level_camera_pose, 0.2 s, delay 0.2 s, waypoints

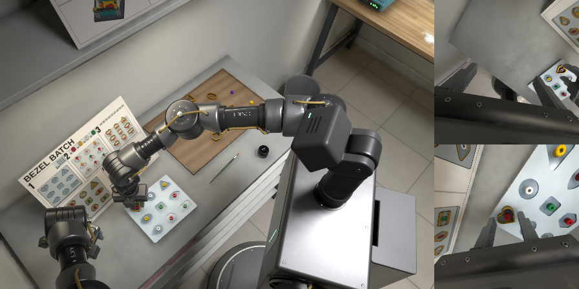R -241 1223 484, 0 100 0, 100 0 5, 43. L -320 1077 262, 0 100 0, 27 0 96, 110. Base. Camera 1267, 4 86 52, 100 -4 0
R440806371500600500600500505043 L420769315500600500527500596110 B500500500

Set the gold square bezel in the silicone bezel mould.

R450800392500600500600500504046 L420769316500600500527500596110
